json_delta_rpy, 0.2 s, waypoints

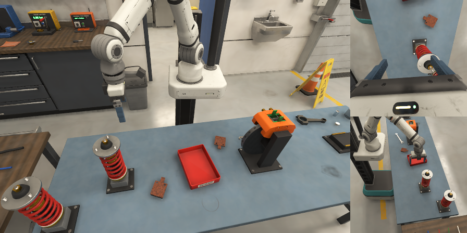R 510 -293 1114, 0 0 -100, 99 17 0, 110. Base. Camera 1017 -105 1528, -74 1 -67, 1 100 1

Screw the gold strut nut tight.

{"done": true}
